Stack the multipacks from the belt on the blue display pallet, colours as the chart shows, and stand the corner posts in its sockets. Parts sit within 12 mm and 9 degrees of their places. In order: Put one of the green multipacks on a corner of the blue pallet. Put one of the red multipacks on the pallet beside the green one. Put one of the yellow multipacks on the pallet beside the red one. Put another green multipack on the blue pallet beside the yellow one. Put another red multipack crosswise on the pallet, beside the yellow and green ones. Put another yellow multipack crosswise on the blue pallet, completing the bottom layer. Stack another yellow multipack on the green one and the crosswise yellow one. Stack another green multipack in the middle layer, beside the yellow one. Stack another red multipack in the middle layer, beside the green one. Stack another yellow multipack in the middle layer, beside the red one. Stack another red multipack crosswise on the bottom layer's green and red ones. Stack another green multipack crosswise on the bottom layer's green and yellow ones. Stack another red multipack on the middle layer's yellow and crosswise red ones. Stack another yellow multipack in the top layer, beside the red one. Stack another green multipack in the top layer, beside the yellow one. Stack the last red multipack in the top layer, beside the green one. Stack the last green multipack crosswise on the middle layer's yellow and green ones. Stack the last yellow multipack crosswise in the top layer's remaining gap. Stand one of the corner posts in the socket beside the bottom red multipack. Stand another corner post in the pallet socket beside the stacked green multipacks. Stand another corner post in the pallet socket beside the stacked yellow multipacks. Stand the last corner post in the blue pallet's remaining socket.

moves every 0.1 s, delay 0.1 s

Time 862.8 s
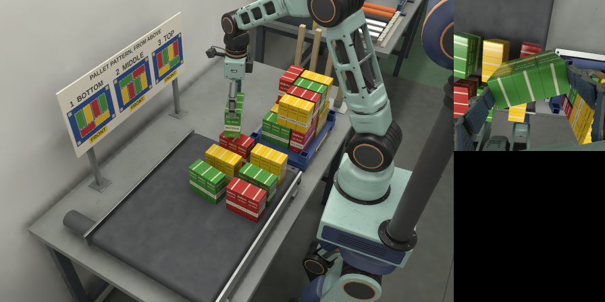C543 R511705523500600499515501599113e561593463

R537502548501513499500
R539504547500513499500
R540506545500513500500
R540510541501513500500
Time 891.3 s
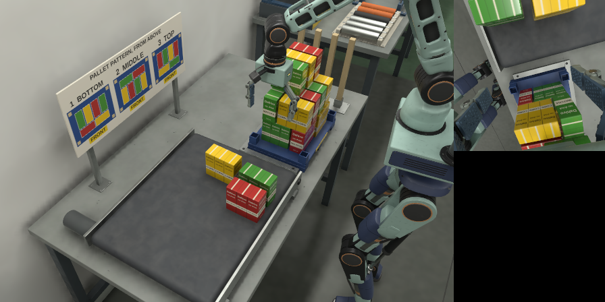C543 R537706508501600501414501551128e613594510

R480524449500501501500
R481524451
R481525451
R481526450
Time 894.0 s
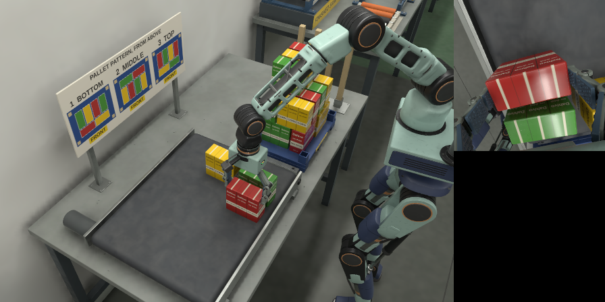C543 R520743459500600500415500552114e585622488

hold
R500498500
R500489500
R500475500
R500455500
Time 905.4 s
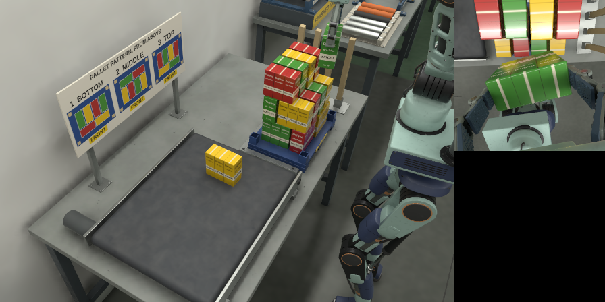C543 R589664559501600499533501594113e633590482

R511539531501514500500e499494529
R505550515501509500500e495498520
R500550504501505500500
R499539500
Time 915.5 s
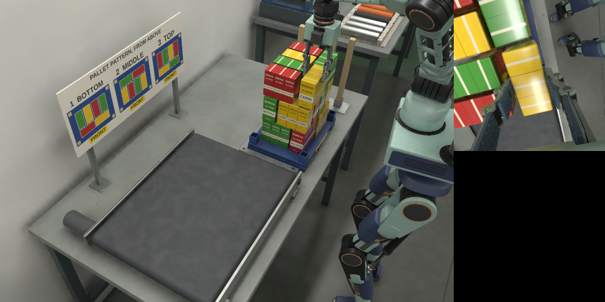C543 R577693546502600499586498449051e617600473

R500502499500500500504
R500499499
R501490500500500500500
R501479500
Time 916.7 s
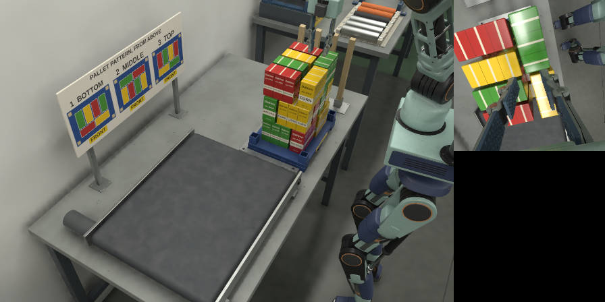C543 R581679566501600499586499449040e616595488

R526506553e489501538
R530507550e490503537
R532508546e493504535
R535508544e495505535
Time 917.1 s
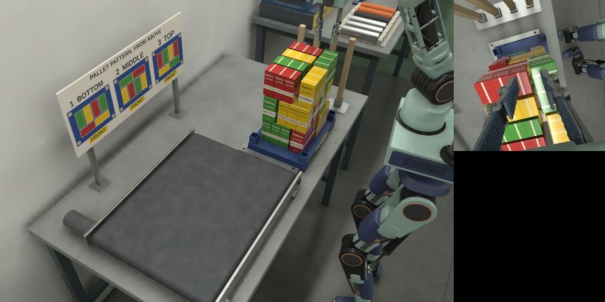C543 R592681589501600499586499449040e611595506

R539508543e496506536
R540509539e499506534
R543510536e502506534
R544511532e503506532
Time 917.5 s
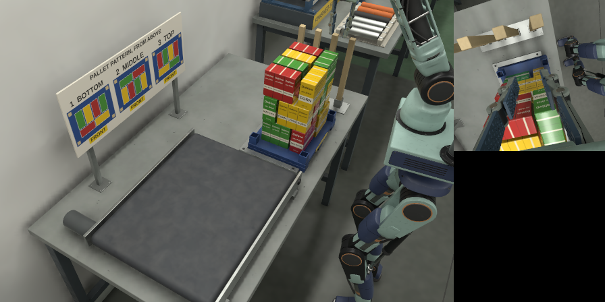C543 R608685607501600499586499449040e610597522

R535510523e503505524
R521509513501500501500e503503514
R509505505
R503502502
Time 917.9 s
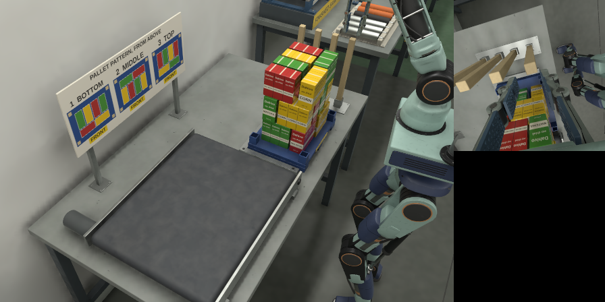C543 R622689618500600499586500449040e611600534

R500500500
hold
R500501500
R502510501
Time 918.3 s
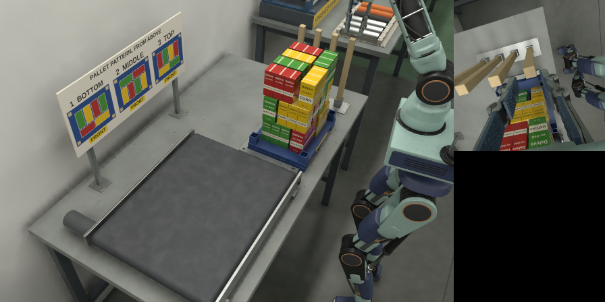C543 R623690618500600500586500449040e611600534

R503520502500501499500
R502526502
R501525501
R501517500
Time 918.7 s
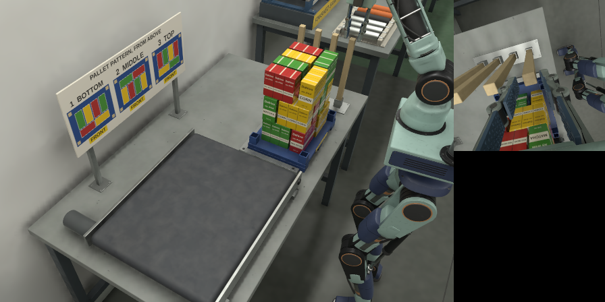C543 R624697619500600500586499448040e610602537

R500509500501500500473
hold
hold
hold
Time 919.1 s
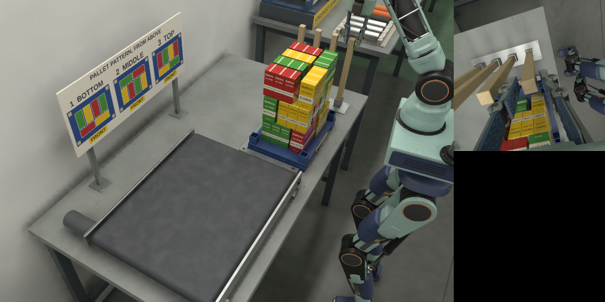C543 R624702619500600500586500448033e609603538

hold
hold
R500498500
R500489500
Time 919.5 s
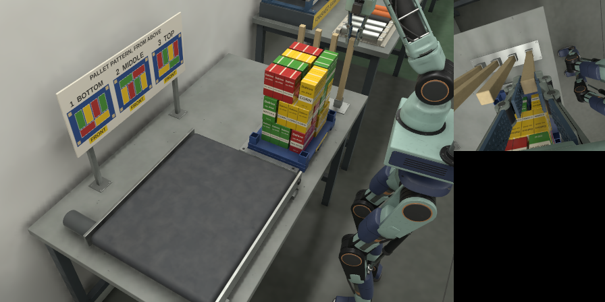C543 R624702619500600500586500448021e609603538

R500477500
R500463499e507492492
R499454497e509490488
R498463485e511486480
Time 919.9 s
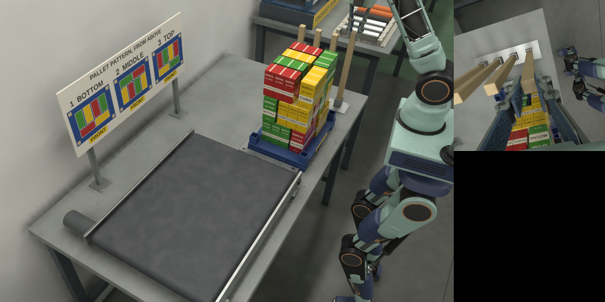C543 R624692619501600501586500448021e611600535

R495474472e513483469
R491486460e517482461
R488491454e525481457
R487494453e524485459
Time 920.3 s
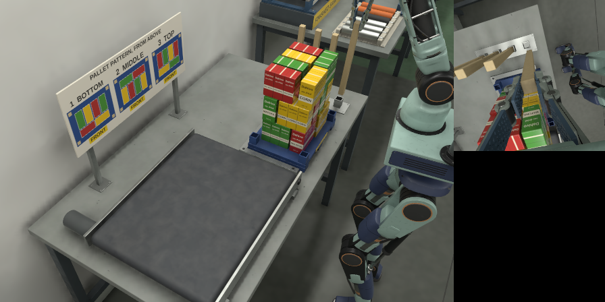C543 R622680608500600501586500448021e617593522

R486496455498500500500e504496459
R485497456e484507458
R481496451e480512451
R479496445e484516445
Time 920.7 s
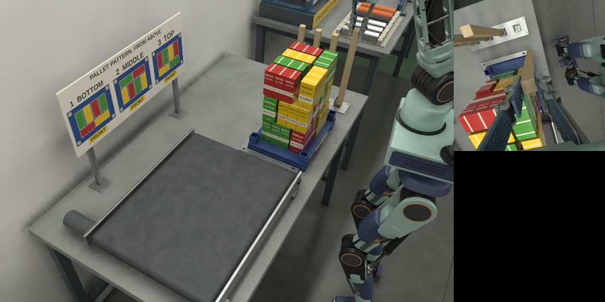C543 R616678589500600501586500448021e620591503

R478497443499499500500e488519443
R476498443e492522444
R474498443e502521447
R474499444e508521450
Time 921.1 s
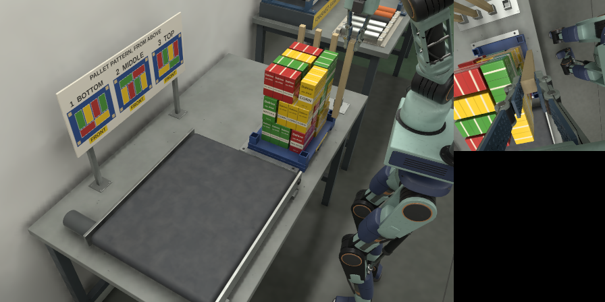C543 R607677565500600501586501449021e615599477

R473500444e508524452
R472500444e508526455
R470501445
R467504447
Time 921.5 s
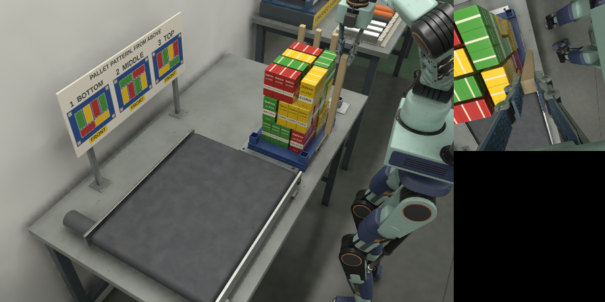C543 R596676541501600501586500449021e618610456

R465507459
R463510471
R467511489
R475510504
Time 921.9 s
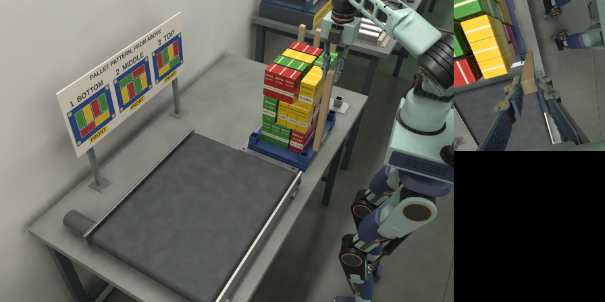C543 R582679522501600501586499449021e620619445

R485506508
hold
hold
R500500500
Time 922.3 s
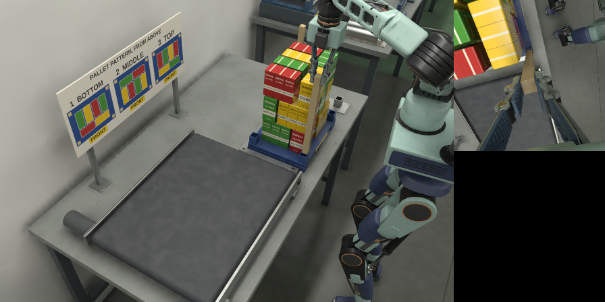C543 R575682524501600500586499449021e616619447

hold
hold
R500501501
hold
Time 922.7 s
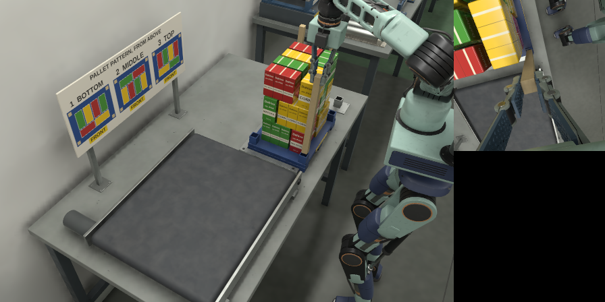C543 R575682524501600500586500449021e616619447

hold
hold
hold
R499502501500499500500
R499505501
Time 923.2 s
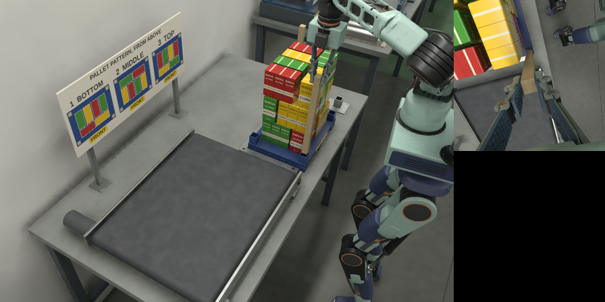C543 R575682524501600500586500449021e616619447

R499506501
R500505500
R500505500
R500506500
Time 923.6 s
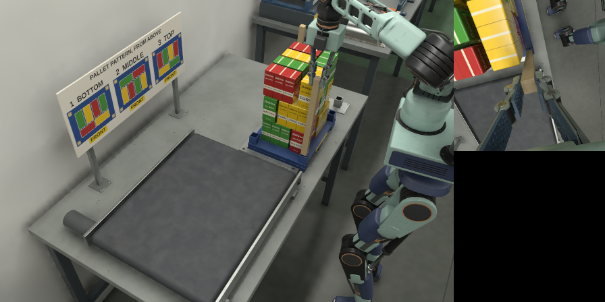C543 R574685524501600500586500450021e615620447

R500506500
R500505500
R500505500
R500506500
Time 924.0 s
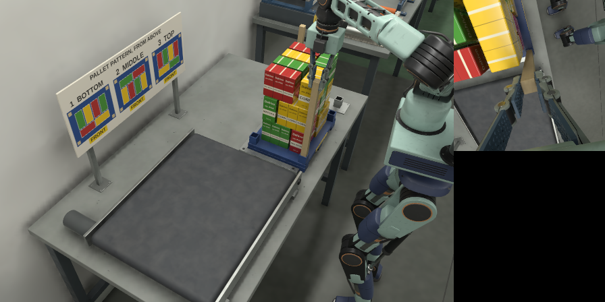C543 R574687524501600500586500450021e615620447

R500506500
R500505500
R500505500
R500506500
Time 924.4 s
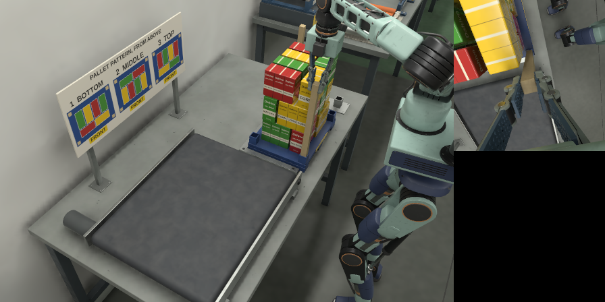C543 R574690524501600500586500450021e614621447

R501506500
R500505500
R500505500
R500505500
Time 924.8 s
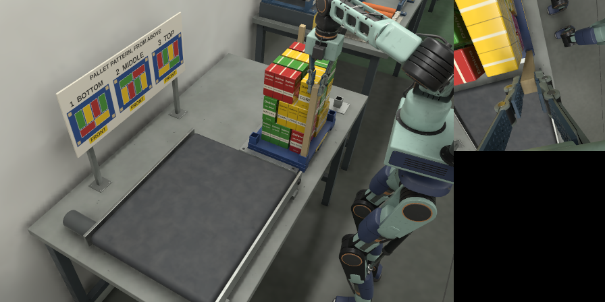C543 R574692524501600500586500450021e614622446

R500505500
R500505500
hold
R500500500
hold
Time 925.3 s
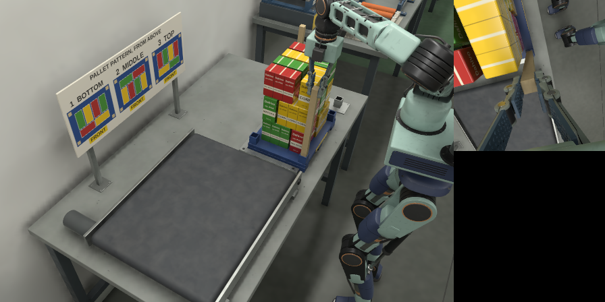C543 R575694524501600500586500450021e613622446

hold
hold
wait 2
R500500500500500500517
hold
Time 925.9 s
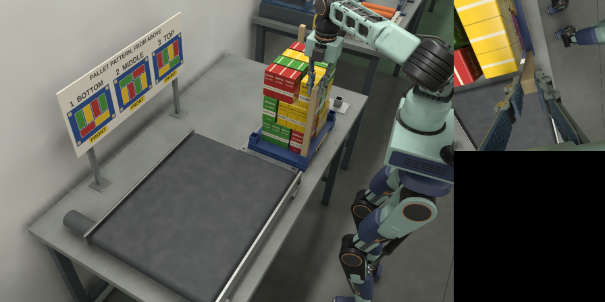C543 R575694524501600500586500450021e614622446

hold
hold
hold
hold
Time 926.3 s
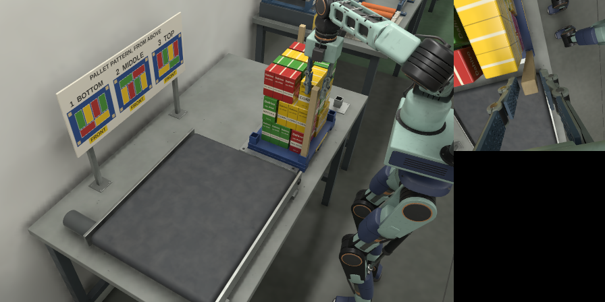C543 R575694524501600500586500450038e614622446

R500496500
R500485500
R500475504
R501470513
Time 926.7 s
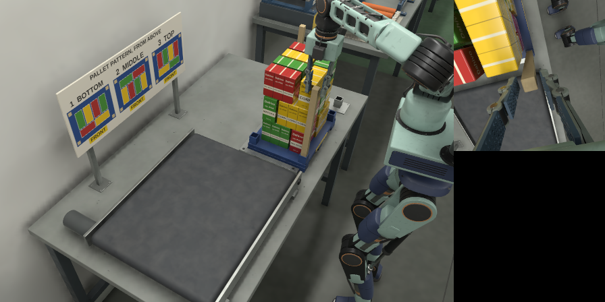C543 R574691524500600500586500450038e614621447

R501474527
R502482545
R502489559
R502496563e474485550
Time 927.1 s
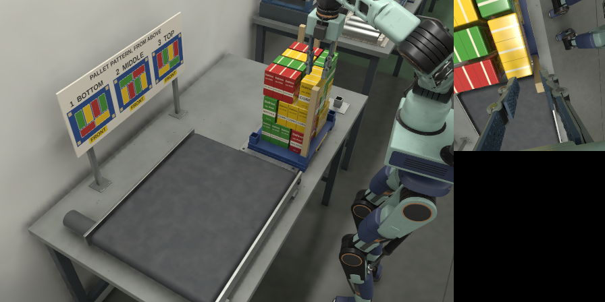C543 R575680536501600500586500450038e611614457

R503500564501499500500e475489551
R503503563e478492552
R503504565e480495555
R502505564e482500555
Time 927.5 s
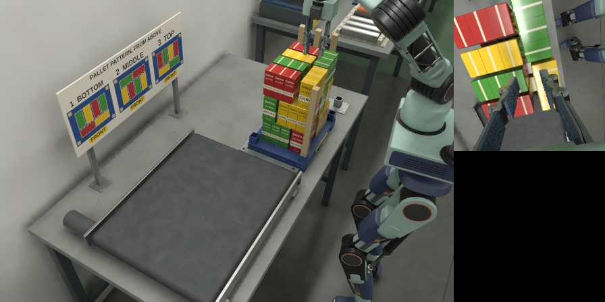C543 R576679563501600499587499450038e600608480

R502505564501499501500e483504557
R502506563e485508556
R503507564e487512557
R502508563e490516557
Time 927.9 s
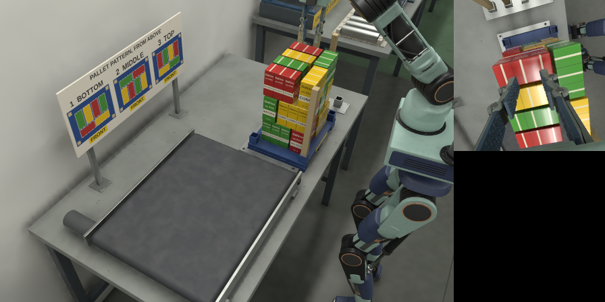C543 R577681591501600499587499451038e592610506

R502508563e494519558
R502509563e499522559
R502510563501499501500e504525561
R501511562e510527561
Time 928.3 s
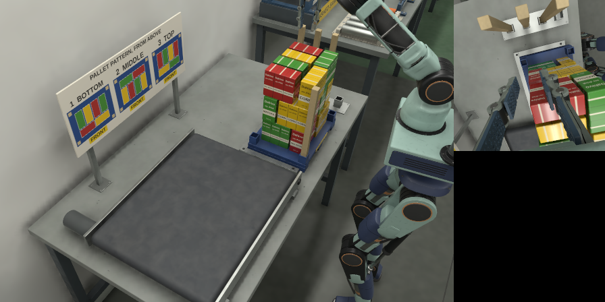C543 R578684619501600499587499451038e590618533

R501512557501499501500e515528557
R501513543
R500510526
R498505511
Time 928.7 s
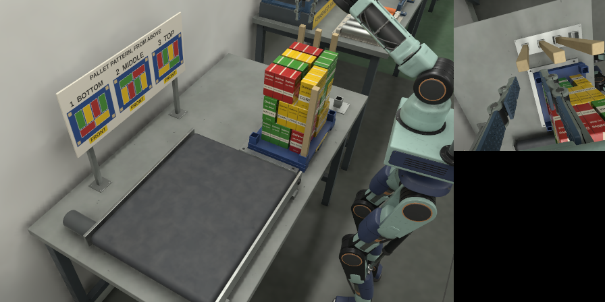C543 R579688643501600499588499452038e596630558

hold
hold
hold
hold
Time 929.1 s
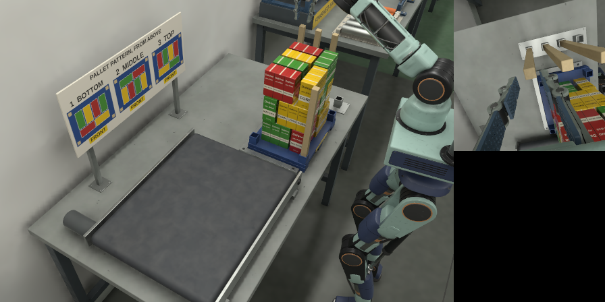C543 R578690645500600500588500452038e597631561

hold
R500501499
hold
hold
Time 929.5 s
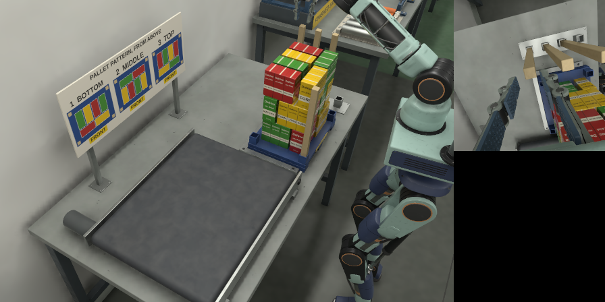C543 R578690645500600500588500452038e597631561

hold
R501509501500501499500
R502519502500502499500
R501526501500502500500
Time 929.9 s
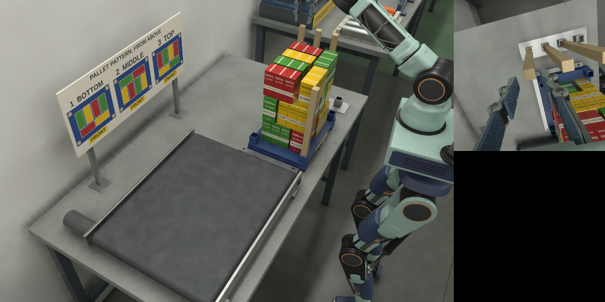C543 R578692645501600500587499451038e596632560

R501525500
R500517499
R499509500500500500474
R500503500
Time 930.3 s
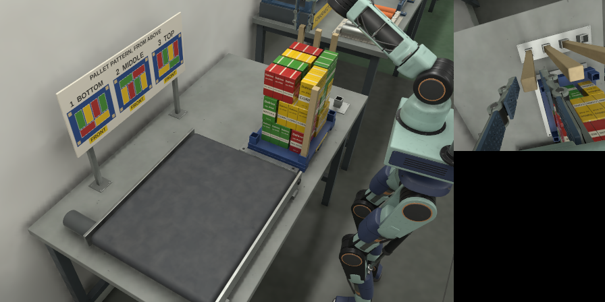C543 R579701645500600500587500450038e594634560

hold
R500500500
hold
hold
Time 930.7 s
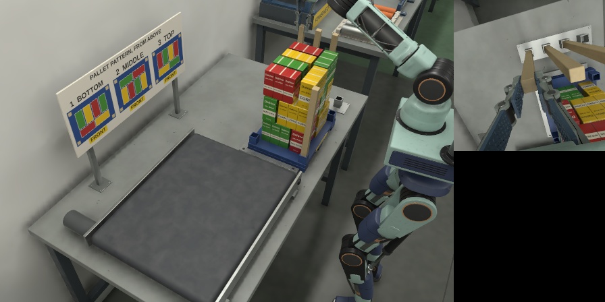C543 R579702645500600500587500450021e594634560

R500498500
R500488500
R500476500
R501462500e509492505
R499454498
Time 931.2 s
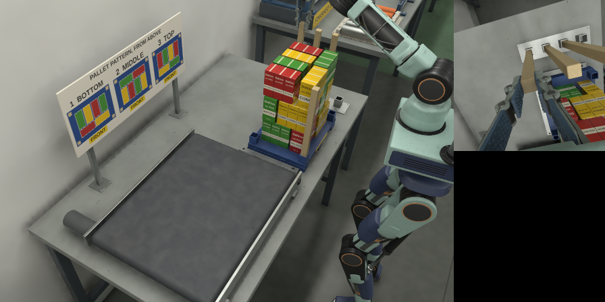C543 R579697645500600500587500450021e595633560

R489463489
R478477477
R467488464
R462492455e479490460
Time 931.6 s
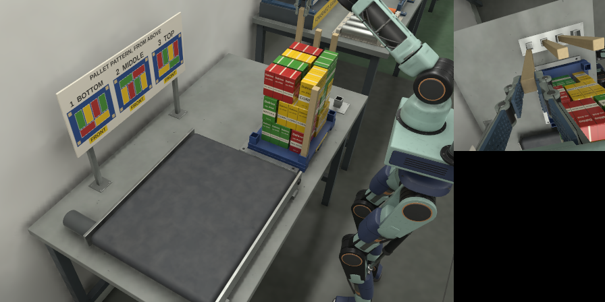C543 R574681641500600500587500450021e597628558

R463495451e479492457
R463498449
R465498448
R466499449
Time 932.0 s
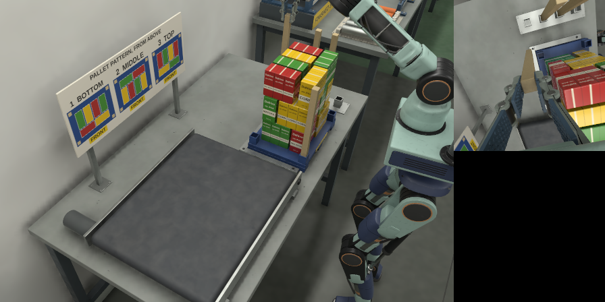C543 R558679620500600500587500450021e588623539

R466499447e490496459
R467500447e492499460
R469500448e495498462
R470500447e497498463
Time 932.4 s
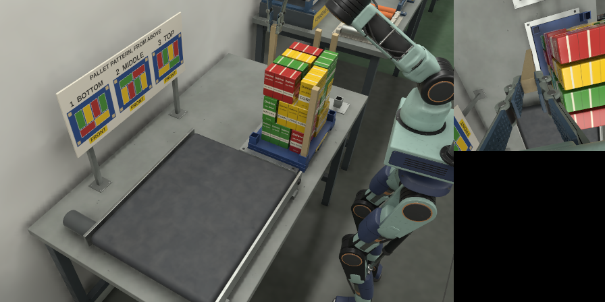C543 R544679597500600500587500450021e584621520

R471501446499501500500e498500465
R471502446e499502468
R473502444e501501467
R477502445e503501467
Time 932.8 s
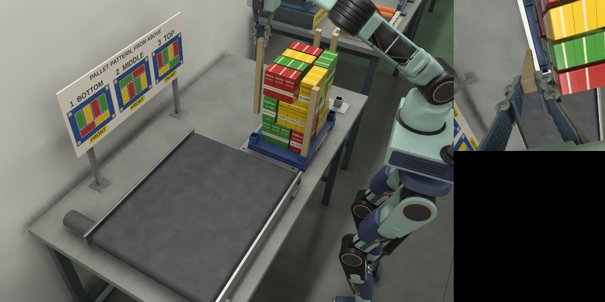C543 R531679573501600500586500449021e583621504

R487504450
R499505460
R512504476
R518503490
